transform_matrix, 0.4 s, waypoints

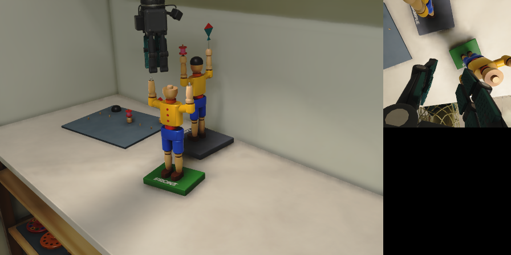R 711 -440 322, -1 0 -100, -67 -75 1, 44. Base. Camera -173 -1106 598, 78 49 -39, 52 -85 -3
matrix: 0.746 -0.666 -0.011 0.711 -0.666 -0.746 -0.001 -0.440 -0.008 0.009 -1.000 0.322; gripper: 0.044
base: 0.000 0.000 0.000

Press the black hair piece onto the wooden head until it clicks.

matrix: 0.740 -0.672 -0.002 0.781 -0.672 -0.740 0.002 -0.334 -0.003 0.000 -1.000 0.261
